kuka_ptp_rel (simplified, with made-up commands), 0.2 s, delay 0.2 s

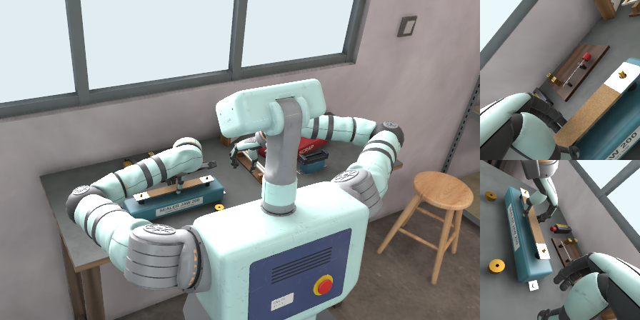R joints 67 78 -55 121 92 -66 45, 483 -198 972, 0 0 -100, 81 59 -1, 39, tips 13 14 105, 18 65 105, 4 65 105. L joints 77 30 -63 101 75 -113 117, 528 4 924, 0 1 -100, -100 -2 0, 29, tips 13 -18 105, 17 -60 106, 3 -60 106. Torso joints 228. Base. Camera -503 450 1787, 70 -45 -56, -49 -87 9

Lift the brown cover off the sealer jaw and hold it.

R: PTP_REL {A1 0.00, A2 0.03, A3 0.01, A4 0.05, A5 -0.01, A6 0.00, A7 0.03}
R: GRIP(38.6)
L: PTP_REL {A1 0.00, A2 0.01, A3 0.00, A4 0.05, A5 0.02, A6 -0.04, A7 0.05}
L: GRIP(9.6)
L: SET_thumb({thumb_x 0.9, thumb_y -7.8, thumb_z -2.3})
L: SET_index({index_x 0.1, index_y 3.2, index_z -1.7})
L: SET_middle({middle_x -0.1, middle_y -0.5, middle_z -1.5})
